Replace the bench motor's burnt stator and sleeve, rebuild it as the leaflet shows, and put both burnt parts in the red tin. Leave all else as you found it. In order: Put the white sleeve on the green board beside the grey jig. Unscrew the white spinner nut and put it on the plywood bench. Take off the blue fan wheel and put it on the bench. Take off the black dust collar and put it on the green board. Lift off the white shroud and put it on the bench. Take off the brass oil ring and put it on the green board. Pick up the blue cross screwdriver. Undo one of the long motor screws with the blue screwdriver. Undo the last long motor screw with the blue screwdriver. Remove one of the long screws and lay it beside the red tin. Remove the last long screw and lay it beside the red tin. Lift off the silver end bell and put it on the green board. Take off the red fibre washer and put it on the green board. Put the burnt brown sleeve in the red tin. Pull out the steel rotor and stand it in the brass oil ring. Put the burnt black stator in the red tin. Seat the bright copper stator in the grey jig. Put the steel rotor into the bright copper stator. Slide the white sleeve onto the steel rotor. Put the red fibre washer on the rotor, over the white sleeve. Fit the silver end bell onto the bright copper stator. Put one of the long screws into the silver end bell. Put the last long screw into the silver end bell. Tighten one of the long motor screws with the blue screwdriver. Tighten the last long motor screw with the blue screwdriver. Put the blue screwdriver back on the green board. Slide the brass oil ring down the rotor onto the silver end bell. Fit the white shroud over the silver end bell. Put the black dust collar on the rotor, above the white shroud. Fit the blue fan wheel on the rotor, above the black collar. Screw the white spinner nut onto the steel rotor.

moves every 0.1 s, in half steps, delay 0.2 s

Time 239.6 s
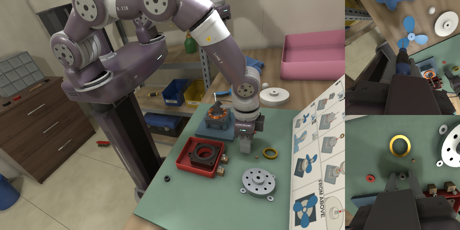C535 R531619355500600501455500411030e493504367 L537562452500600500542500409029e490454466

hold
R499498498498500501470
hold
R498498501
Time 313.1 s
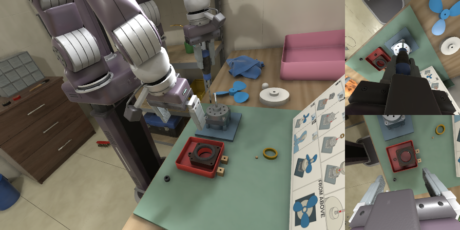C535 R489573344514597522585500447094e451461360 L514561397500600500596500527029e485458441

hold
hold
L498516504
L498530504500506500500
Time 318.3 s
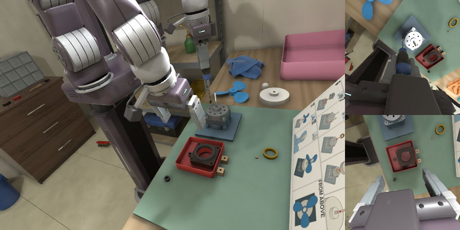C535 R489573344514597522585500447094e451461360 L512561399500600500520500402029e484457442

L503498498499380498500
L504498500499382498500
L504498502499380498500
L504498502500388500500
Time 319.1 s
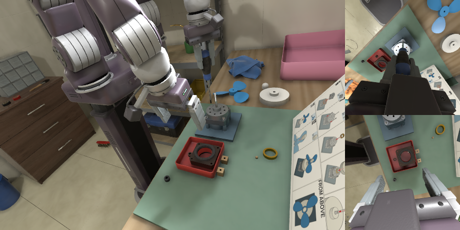C535 R489573344514597522585500447094e451461360 L514561397500600500596500526029e485458441

hold
L498506501
L497516502
L497520502
L498518501500502500500
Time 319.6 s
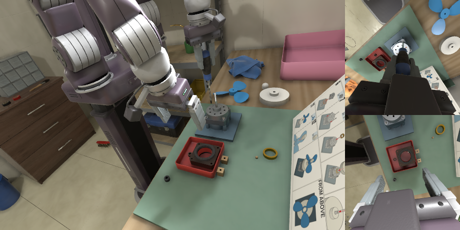C535 R489573344514597522585500447094e451461360 L514562397500600500596500527029e486458441

L497510502500522500500
L497506502498540501500
L498504504498532501500
hold
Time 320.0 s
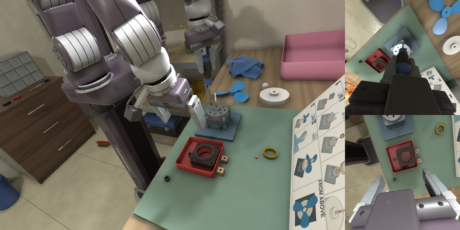C535 R489573344514597522585500447094e451461360 L514565397500600501598500521029e486459439

hold
hold
L495504503500542500500
L493504504500582500500
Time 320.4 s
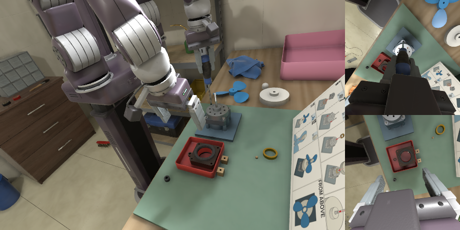C535 R489573344514597522585500447094e451461360 L513565397500600500600500507029e486459439

L493504504498600501500
L494504506499602503500
L494504506499602503500
L493504508499602503500
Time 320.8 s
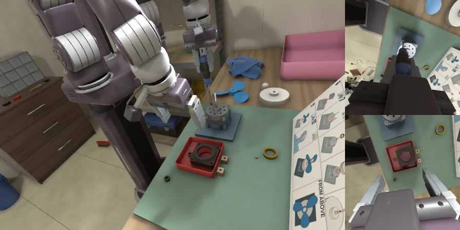C535 R489573344514597522585500447094e451461360 L513565397501600500588499453029e486459439

L493504508500602500500
L495504507501602502500
L498504508501602502500
L499504510501596502500
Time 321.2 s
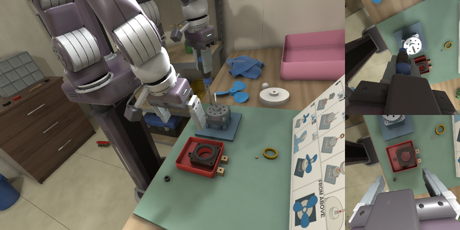C535 R489573344514597522585500447094e451461360 L512565398501600500533499406029e485458440

L498504508501562502500
L498504505501524502500
L498504504
hold
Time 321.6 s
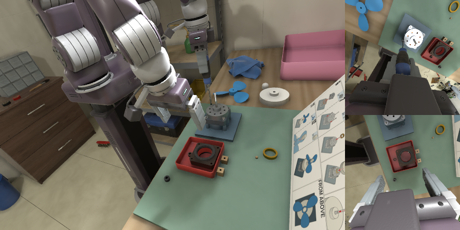C535 R489573344514597522585500447094e451461360 L512565399501600499480500402029e485458441

L496504505501504502500
L497504506501526502500
L498504508501550502500
L499504507501564502500
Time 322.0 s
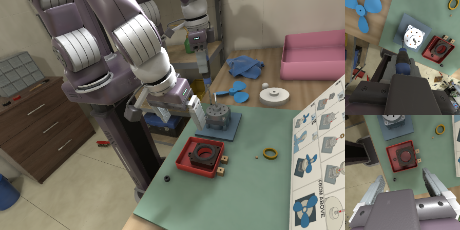C535 R489573344514597522585500447094e451461360 L512565399501600500478500403029e485458441

L499504507501566502500
L499504507501566502500
L499504507503562501500
L498504505503542501500
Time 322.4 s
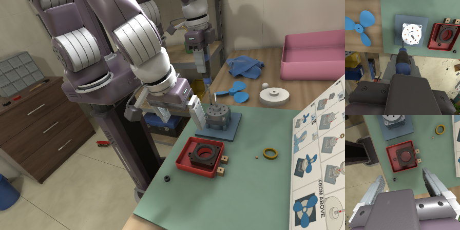C535 R489573344514597522585500447094e451461360 L512565400501600499437500423029e485458441

hold
hold
hold
L499504507501538502500
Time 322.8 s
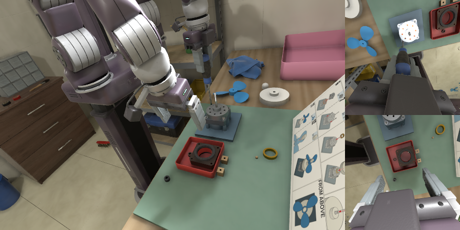C535 R489573344514597522585500447094e451461360 L513565400501600499420500440029e485458441

L501504506501576502500
L501504506503592501500
L501504506503586501500
L501504506503558501500
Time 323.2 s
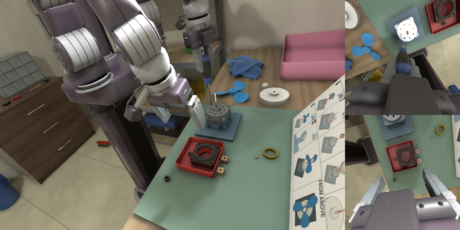C535 R489573344514597522585500447094e451461360 L513565400500600499408500461029e486458442

L498504505
hold
hold
L497504506503496501500
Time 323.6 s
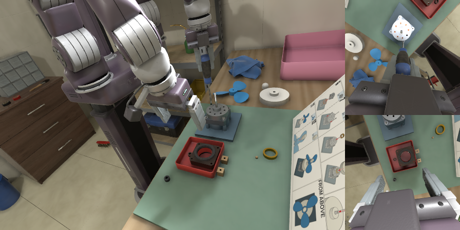C535 R489573344514597522585500447094e451461360 L514565400500600499400500500029e486458441

L497500506503490501500
L497484506503490501500
L500468504503490501500
L511468499501462502500
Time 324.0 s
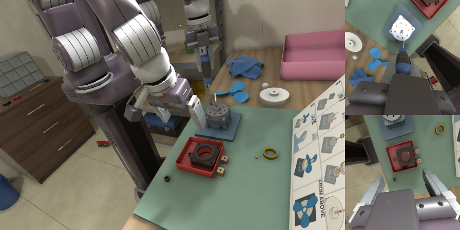C535 R489573344514597522585500447094e451461360 L513565400500600499400500497029e486458441

L521482493500428500500
L527490487500410500500
L528492484500408500500
L526490485499408498500
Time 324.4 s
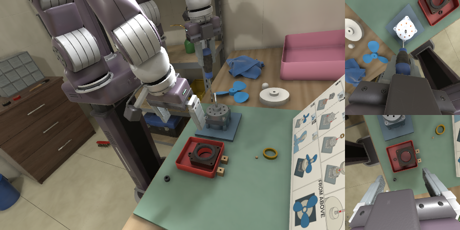C535 R489572344514597522585500447094e451461360 L516560400500600500405500469029e486457443

L526490485499408498500
L523492484499408498500
L520494482499408498500
L516494479500406500500
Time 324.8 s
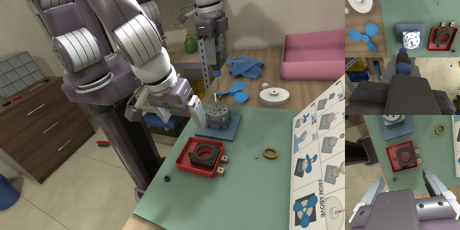C535 R489573344514597522585500447094e451461360 L522559396499600500452500412029e490459440

L512494477498406501500
L506496474499400498500
L501498469499394498500
L495500466499392498500
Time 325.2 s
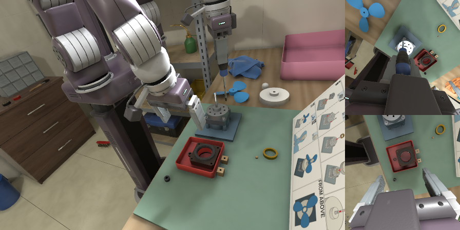C535 R489573344514597522585500447094e451461360 L526558392499600500511500401029e491461437

L489500465499388498500
L484502463499388498500
L482502464497390499500
L480502465497388499500
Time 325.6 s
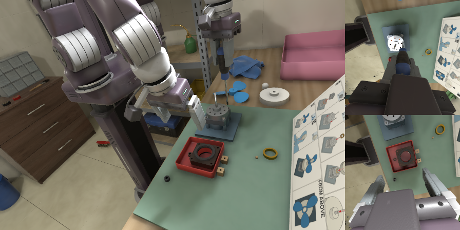C535 R489573344514597522585500447094e451461360 L525558384500600501578500438029e492463433

L481502470500396500500
L487500482500432500500
hold
L499498503
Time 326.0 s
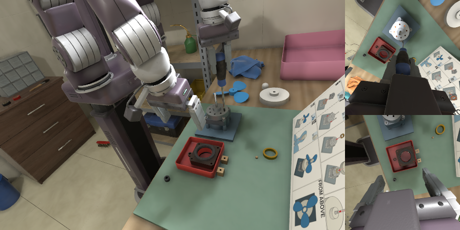C535 R489573344514597522585500447094e451461360 L521559376500600500599500513029e491466428

hold
hold
hold
L498512504
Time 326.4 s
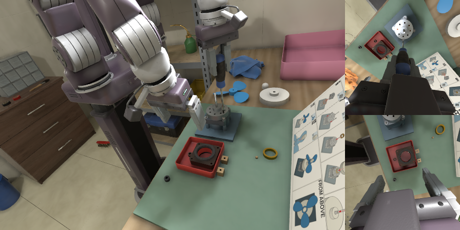C535 R489573344514597522585500447094e451461360 L521559376500600500597500523029e491466428

L496526505
L496530505
L499520503500506500500
L497510502500538500500
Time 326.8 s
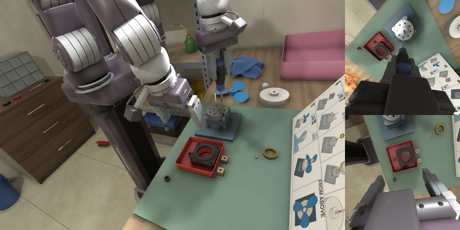C535 R489573344514597522585500447094e451461360 L520564376500600500597500523029e491468426

L495504503500574500500
L493504504498592501500
L494502506498588501500
L496502505498558501500
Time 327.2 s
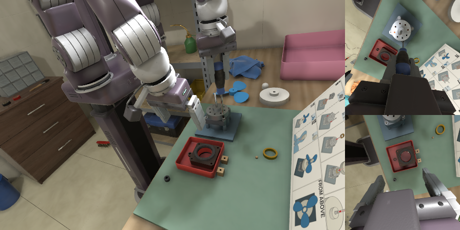C535 R489573344514597522585500447094e451461360 L520565376501600500599499488029e491468426

hold
hold
hold
L496504505500546500500
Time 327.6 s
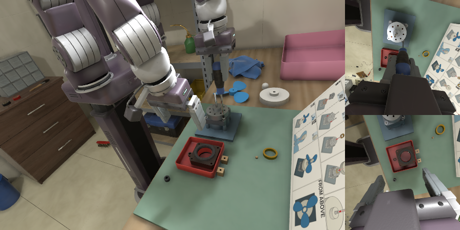C535 R489573344514597522585500447094e451461360 L519565376500600500590500455029e491468426

L494504506500594500500
L495504507501614502500
L496504509501614502500
L496504509501614502500
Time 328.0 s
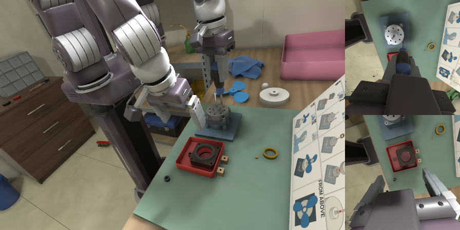C535 R489573344514597522585500447094e451461360 L519565376501600500554500416029e491467426

L497504511501616502500
L499504510501616502500
L500504509501616502500
L500504509501616502500
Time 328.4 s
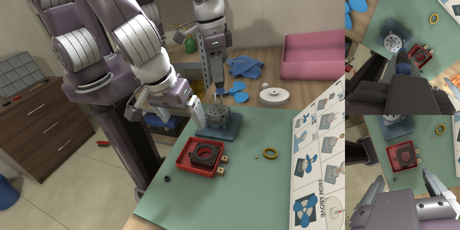C535 R489573344514597522585500447094e451461360 L519565377501600500485500401029e490467427

L502504508501616502500
L502504508501616502500
L503504505502614499500
L503504505502616499500
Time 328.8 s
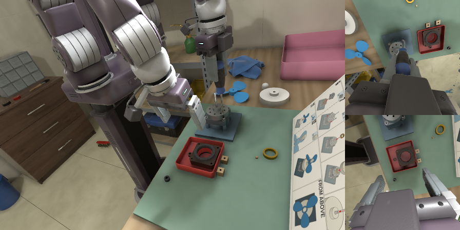C535 R489573344514597522585500447094e451461360 L520565378500600500416500445029e491467428

L505504504500616500500
L504504502501616502500
L503504501502614499500
L503504501502614499500
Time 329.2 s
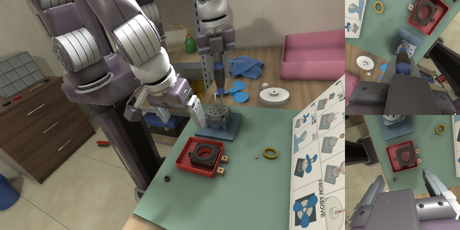C535 R489573344514597522585500447094e451461360 L521565378500600500407500536029e492467428

L502504499500616500500
L502504499500616500500
L502500499500606500500
L500486500500562500500
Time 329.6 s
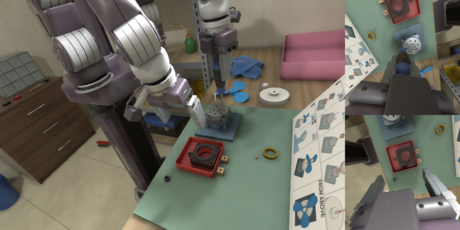C535 R489573344514597522585500447094e451461360 L521565377500600500464500593029e492468427

L499472503500508500500
L498474505500448500500
L496488509500404500500
L496496509500384500500
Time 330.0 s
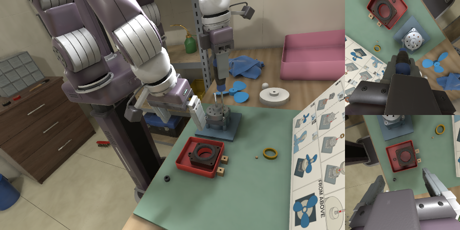C535 R489573344514597522585500447094e451461360 L522561377500600500483500599029e491467428

L497498506500380500500
L497498506500380500500
L494498506500380500500
L491498505500380500500
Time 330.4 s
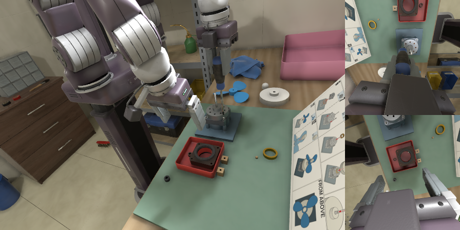C535 R489573344514597522585500447094e451461360 L521561378500600500416500554029e491466429

L492498502501380502500
L494498501501380502500
L494498501500382500500
L495498498499380498500
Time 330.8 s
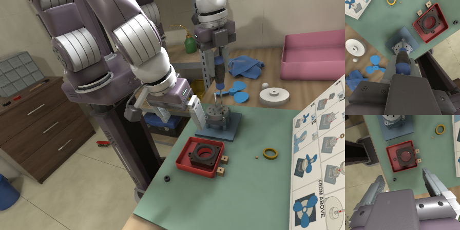C535 R489573344514597522585500447094e451461360 L520561378500600501405500470029e490465429

L495496498500380500500
L495496498500380500500
L496498498500380500500
L500500496497380499500
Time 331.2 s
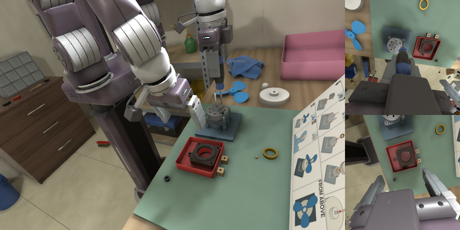C535 R489573344514597522585500447094e451461360 L519561378499600501463500407029e490465428

L501498497497382499500
L501498497500382500500
L502496499500380500500
L503498498500380500500
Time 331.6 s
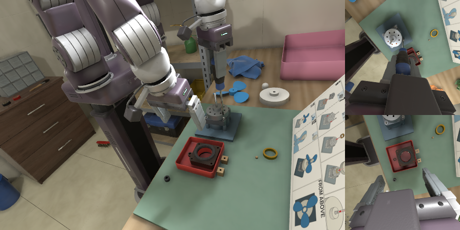C535 R489573344514597522585500447094e451461360 L519561377500600500547500412029e490466428

L504498500499380498500
L504498500499380498500
L504498502500388500500
L502498503500430500500
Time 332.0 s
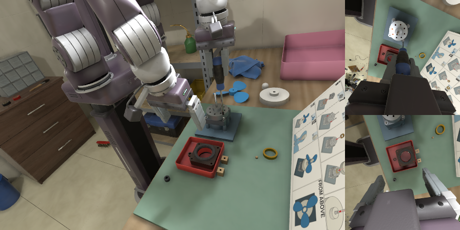C535 R489573344514597522585500447094e451461360 L520561376500600500598500481029e491466427

L501498502500474500500
hold
hold
L498514504500500500500
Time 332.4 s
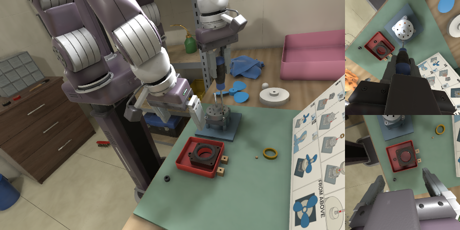C535 R489573344514597522585500447094e451461360 L521561376500600500597500523029e491467427

L498530505500502500500
L498524504500522500500
L497506502499540498500
L497502502499532498500
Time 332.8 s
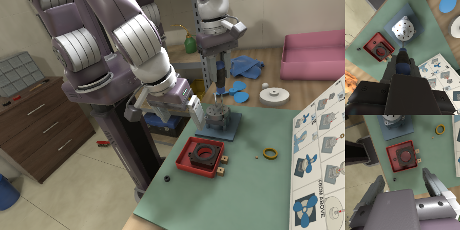C535 R489573344514597522585500447094e451461360 L520565376500600500599500517029e492468426

L499502503500514500500
hold
hold
L496502505499548498500
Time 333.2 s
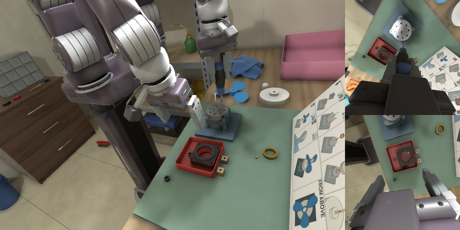C535 R489573344514597522585500447094e451461360 L520565376500600500600500503029e491468426

L494502506499594498500
L492504507500616500500
L494504506500618500500
L495504507500618500500
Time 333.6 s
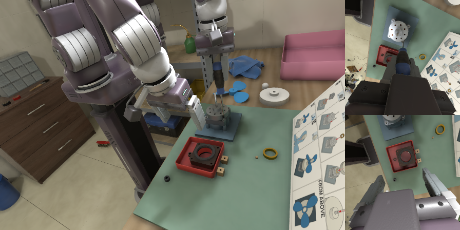C535 R489573344514597522585500447094e451461360 L519565376500600500592499461029e491468426

L496504509501616502500
L496504509501616502500
L496504509500618500500
L499504510500618500500
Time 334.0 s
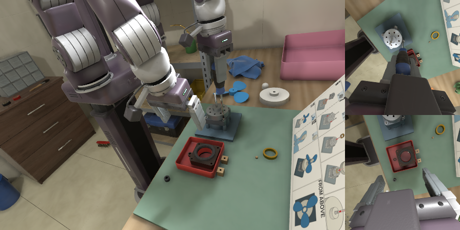C535 R489573344514597522585500447094e451461360 L519565377500600500531500405029e491467427

L499504510501618502500
L500504509501618502500
L500504509503618501500
L502504508503616501500
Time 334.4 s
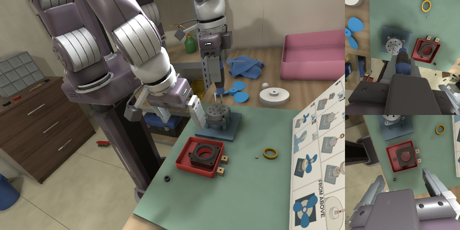C535 R489573344514597522585500447094e451461360 L519565378500600499449499414029e491467428

L502504508502616499500
L503504505502618499500
L505504504503618501500
L504504502503618501500
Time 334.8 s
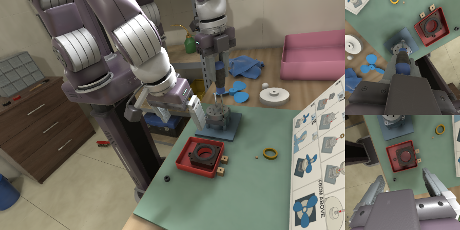C535 R489573344514597522585500447094e451461360 L520565379500600499402500481029e491467428

L504504502500618500500
L501504502500616500500
L502504499502616499500
L499504498502618499500
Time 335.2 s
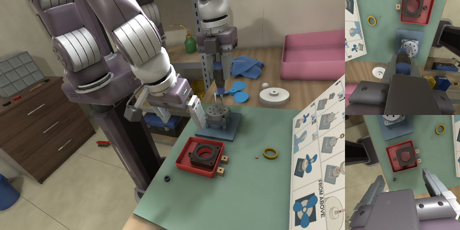C535 R489573344514597522585500447094e451461360 L521565378500600499421500562029e492467428

L500500500500608500500
L499486503500566500500
L499472503500510500500
L498474505500448500500
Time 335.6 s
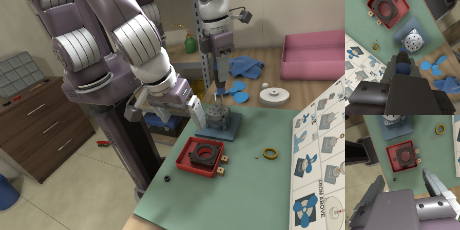C535 R489573344514597522585500447094e451461360 L521564377500600500490500600029e492468427

L498486508500404500500
L498496508500384500500
L497498506500380500500
L494498506501380502500
